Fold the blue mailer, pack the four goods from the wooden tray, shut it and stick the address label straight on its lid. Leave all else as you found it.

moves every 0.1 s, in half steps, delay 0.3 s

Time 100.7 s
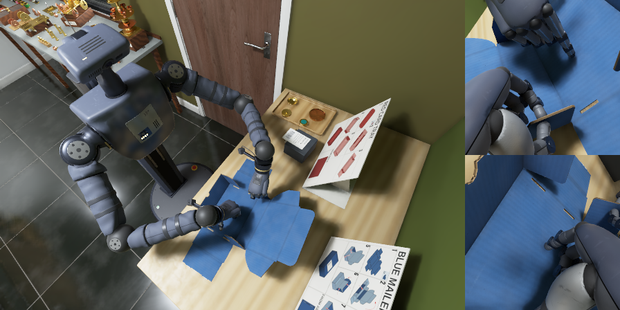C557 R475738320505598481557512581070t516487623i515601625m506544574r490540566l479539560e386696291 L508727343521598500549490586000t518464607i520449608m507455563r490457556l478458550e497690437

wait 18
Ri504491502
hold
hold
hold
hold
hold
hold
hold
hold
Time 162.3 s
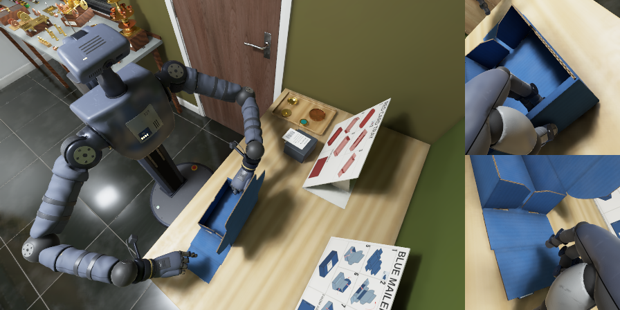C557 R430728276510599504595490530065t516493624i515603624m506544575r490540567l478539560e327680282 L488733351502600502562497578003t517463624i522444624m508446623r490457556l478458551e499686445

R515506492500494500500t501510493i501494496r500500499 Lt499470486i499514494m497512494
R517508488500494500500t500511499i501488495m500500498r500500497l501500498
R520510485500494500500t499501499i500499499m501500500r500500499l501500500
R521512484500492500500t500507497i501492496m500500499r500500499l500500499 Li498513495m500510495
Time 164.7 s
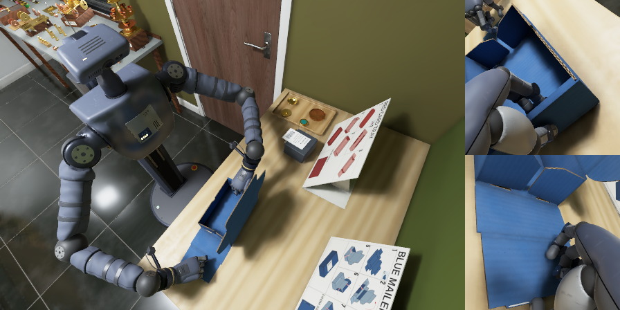C557 R442742273510599506590489542032t513513608i516578607m506544574r490540566l479539560e344693284 L488733351502600502562497579003t517464624i524445624m505447623r490457556l478458551e499686445

R506492505534502478500t505505497
R506494505532502480500 Lt498469485m500508496
R505494507534500481500
R508486512533500483500t504501499
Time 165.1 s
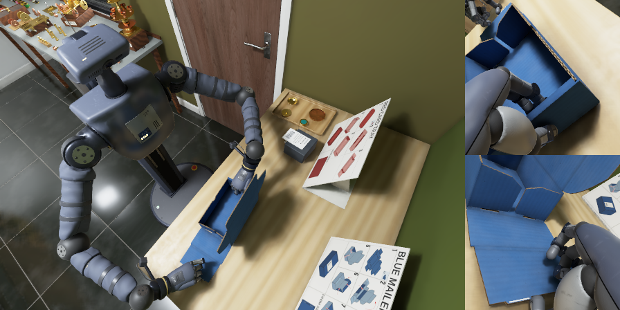C557 R442739273523593528587467537030t515516607i516578607m506544574r490540566l479539560e344695286 L488733351502600502562497579003t517465624i524445624m505447622r490457556l478458551e499686445

R513470519528500485500
R517462527526500485500t504499500
R520462532524500486500t503498500
R522468536520500488500
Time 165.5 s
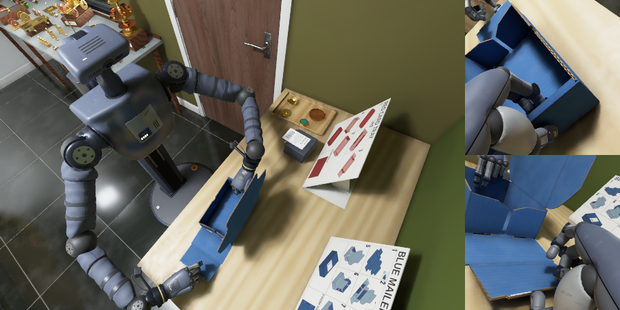C557 R442735273536580548581448527027t516519606i516578607m506544574r490540566l479539560e347700289 L488733351502600503562496579004t516465624i524446624m505447622r490457556l478458551e499686445

R524472540515500492500t501496501
R524468546504494493500e499504504
R526458550491484490500t500496501e507496495
R526452553483478486500t499497500e516494493
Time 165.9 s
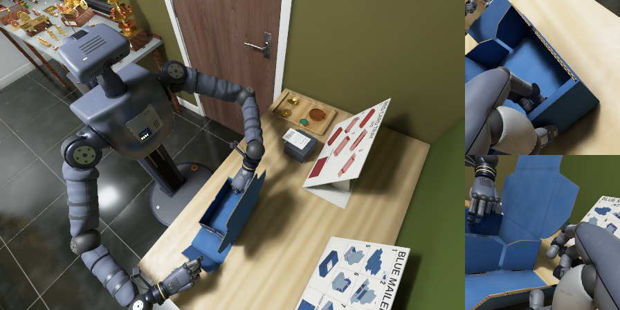C557 R446726278543567560575437518026t518520605i516578607m506544574r490540566l479539560e348702291 L488733351502600503562497579003t517465624i524446624m505447622r490457556l478458551e499686445

R525456557479476485500e524494494
R527462559477474486500t498498500e529492493
R528466560478474489500
R530474564478474492500t499500499
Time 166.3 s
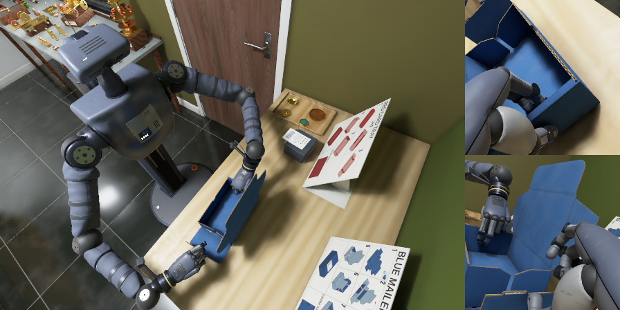C557 R451717289541567561568433528030t518516607i516578607m506544574r490540566l479539560e350702290 L488733351502600502562497579003t516465624i524446624m505447623r490457556l478458551e499686445

R533486569477476494500
R531492560481480495500t499501499
R522496542485484496500
R507500516491490498500
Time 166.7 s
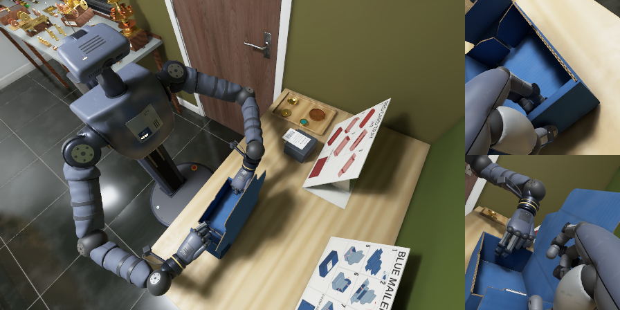C557 R456710302535575556555435552032t516514607i516578607m506544574r490540566l479539560e357701289 L488733351502600502562497578003t516465624i524446624m506447623r490457556l478458551e499686445

R492506488 Li497513493m500507496
R476510460498498499500
R463516435498496499500
R455518423498496499500e480482483
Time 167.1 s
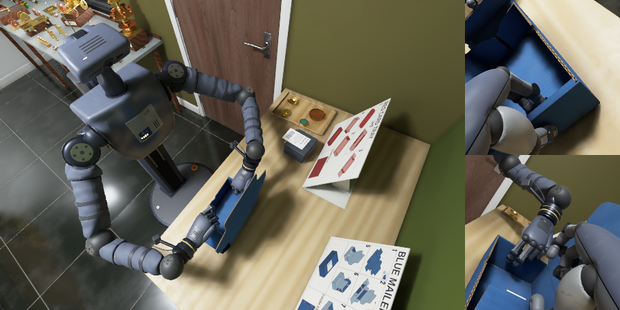C557 R461709312531580551545440566030t515516607i516578607m506544574r490540566l479539560e364700289 L488733351502600502562497578003t516465624i524446624m506447623r490457556l478458551e499686445

R453514419498496499500e481478482
R453506419497496500500
R454498418496498502500t501499500
R457500417t501500500
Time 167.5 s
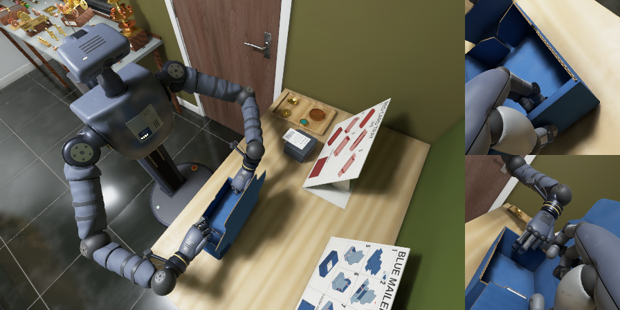C557 R453712300531581551543441568030t515516607i516578607m506544574r490540566l479539560e360698286 L488733351502600502562497578003t516464624i524445623m506447622r490457556l478458551e499686445

R461510416
R465522417
R470526418
R475524433
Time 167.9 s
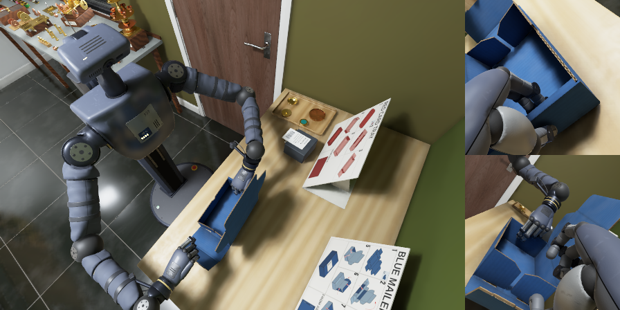C557 R443712282530582549543442570030t516516607i516578607m506544574r490540566l479539560e358693283 L488733351502600502562497578003t516464624i524445623m506447622r490457556l478458551e499686445

R482518453
R489510473
hold
hold
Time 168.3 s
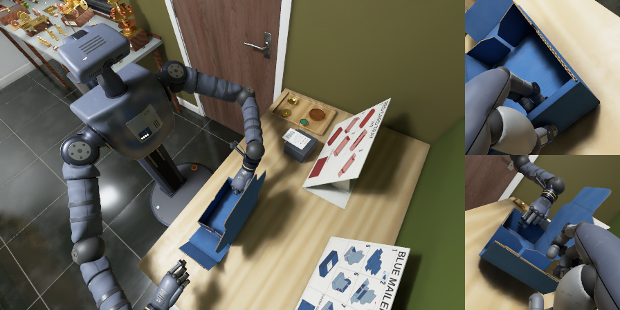C557 R436717265530581550542442569030t516516607i516578607m506544574r490540566l479539560e364688280 L488733351502600502562497578003t516464624i524445623m506447622r490457556l478458551e499686445

hold
Rt500499502i500501503m500500501
Rt501495509i500508511m499501513
Rt502486515i502518516m498517537
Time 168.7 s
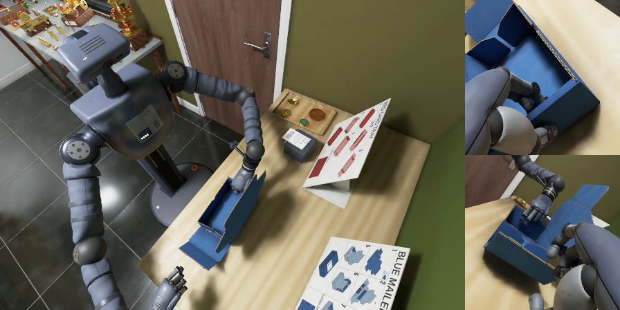C557 R434718262529582550542442570030t516516607i516578607m506544574r490540566l479539560e366686280 L488733351502600502562497578003t516464624i524445623m506447622r490457556l478458551e499686445

Rt499478514i506523513m499540547
Rt497478507i506515506m501552535
Rt500486501i505505501m502540515 Lt499469485i496514493m499507497
Rt499494499i503503499m501526501
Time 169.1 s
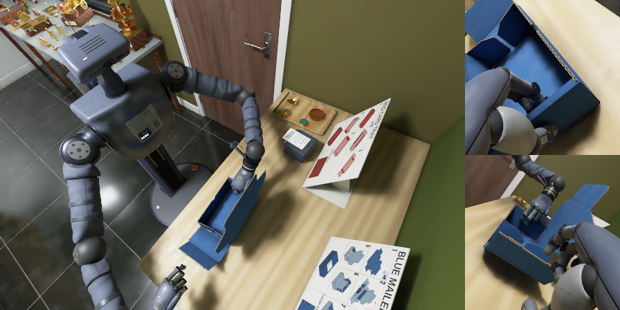C557 R434718262529582549543443570050t518506620i517593622m505550602r490540566l479539560e366686280 L488733351502600502562497578003t516464624i524445623m506447622r490457556l478458551e499686445

Rm500513499
hold
Rm500503500
R500510497
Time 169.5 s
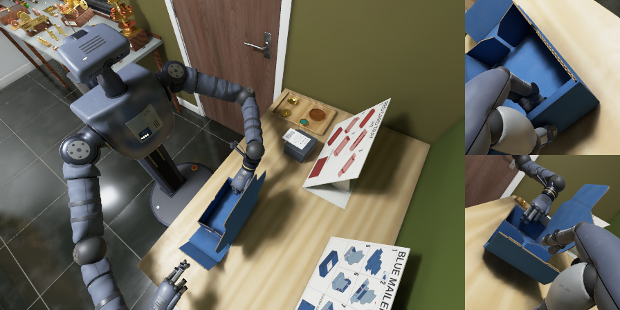C557 R434718262529582549543443570096t516488623i523604625m506601626r490540566l479539560e366686280 L488733351502600502562497578003t516464624i523445623m505446623r490457556l478458551e499686445

R497524497497500500500
R493544499495502503500
R486566501493504505500
R492560509489504507500e476514504
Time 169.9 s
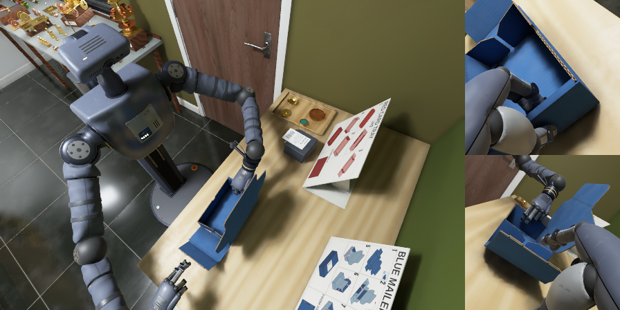C557 R434719262529582549543443570096t515488623i524604625m506606626r490540566l479539560e367686280 L488733351502600502562497578003t516464624i523445623m505446623r490457556l478458551e499686445

R509534520483502512500e469510503
R515510523e477508502
R512500517501500498500t500501500i500499500m500499500
R511496515513500490500t500504501i500498501m500498500 L498512499
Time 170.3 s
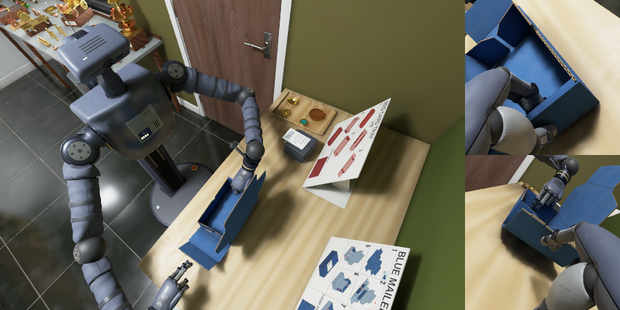C557 R432731263527587542547450573096t515488623i524604625m506606626r490540566l479539560e364689281 L488733351502600502562497578003t516464624i523445623m505446623r490457556l478458551e499686445

R516494521524500484500t500515504i500493502m500491501r500501498l500500498
R523482532527500483500t500523504i500490501m500487500r500500497l501500497
R529466543523500488500t500526503i499487502m500486500r500500497
R534456549515500492500t500520501i499490500m500490499r500500497l501501497
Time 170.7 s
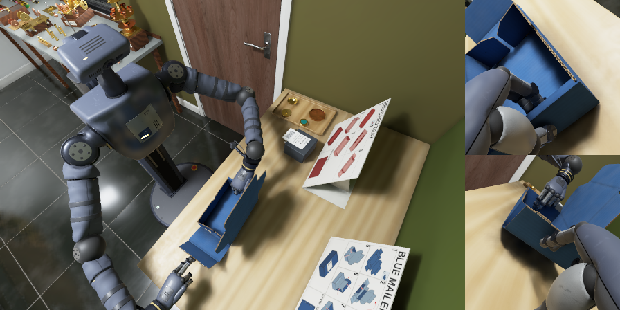C557 R435730268529585545545447571096t515490624i524601626m506604626r490540566l479539560e362691282 L488733351502600502562497578003t516464624i523445623m505446623r490457556l478458551e499686445

R538454558t501520497i499489499m500490499r500500497
R541462563t501511497m500494499r500500497l500500498
R543478564t501504497i500497499l500500498e492512509
R541492563t500496499i501502500m500501500
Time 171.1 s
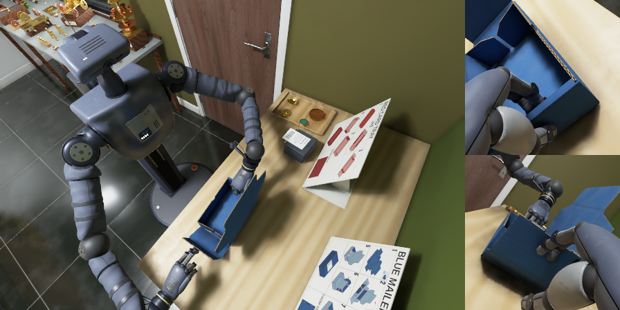C557 R442722278535575556540433563054t515518627i523586628m506588625r490540562l479540556e362696285 L488733351502600502562497578003t516464624i523445623m505446623r490457556l478458551e499686445

R538500558t499491500i501501499m500500501r500500502l500500502
R533508551t499485500i501504499m500501500r500499503l500500503
R528512544t499485500m500502500r499501505l500499503
R525514536t499488500i501505500m501503500l500500502
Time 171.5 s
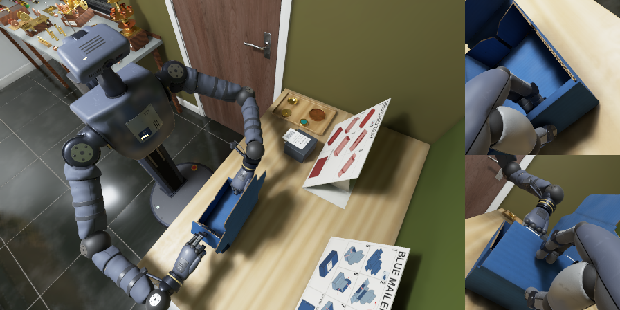C557 R451718292535575556540433563042t516525624i523581626m506583625r490540560l479540554e361699287 L488733351502600502562497578003t516464624i523445623m505446623r490457556l478458551e499686445

R521516528t500498500i500499500m501500501r500501503l500500502
R516516521499500502500t500500499i500499500
R511512515495500503500t500501500i500499500m500499500l501500502
R507508511486500507500t500505500i500495500m500495500
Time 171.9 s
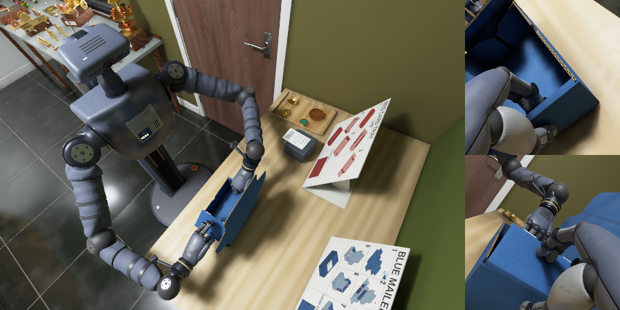C557 R457720301536574556540433563062t515509625i524585626m506585625r490541565l478539558e363702290 L488733351502600502562497578003t516464624i523445623m505446623r490457556l478458551e499686445

R506504508479500513500t500506500
R506504508475500518500t500505500i500495500m500495500
R506504505473500517500m500495500
R506504505473500517500t500504500i500497500m500497500l500500499e505474481
